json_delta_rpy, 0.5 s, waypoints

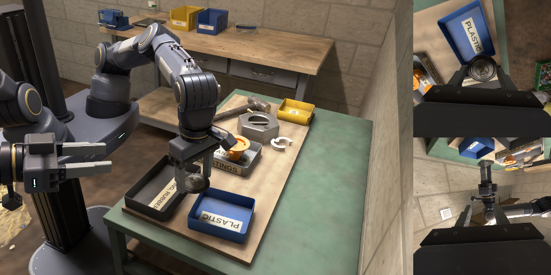R 463 -316 1149, 63 75 -19, -77 64 0, 50. L 568 -150 1016, 0 0 -100, -34 -94 0, 72. Base. Camera 821 -654 1501, -34 76 -55, 90 43 4

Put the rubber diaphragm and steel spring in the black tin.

{"right": {"position": {"x": -0.2, "y": 0.4, "z": 0.2}}, "left": {"position": {"x": -93.2, "y": 49.7, "z": -33.1}, "rotation": {"roll": -0.1, "pitch": 0.0, "yaw": 0.0}, "grip": 0.63}, "base": {"forward": 0.0, "left": 0.2, "turn_left": 0.0}}
